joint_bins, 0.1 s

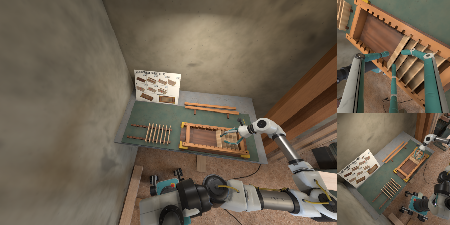R joints 78 115 -86 103 -58 75 -89, 324 -495 108, 17 43 -89, -30 -84 -46, 44, tips 0 -22 199, 27 16 200, -27 16 200. Torso joints 286. Base. Camera 116 -27 995, 50 -10 -86, -21 -98 -1

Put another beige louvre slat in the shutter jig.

127 121 135 141 118 125 150 74 128 127 128 127 127 128 129 127 128 128 128 128 128
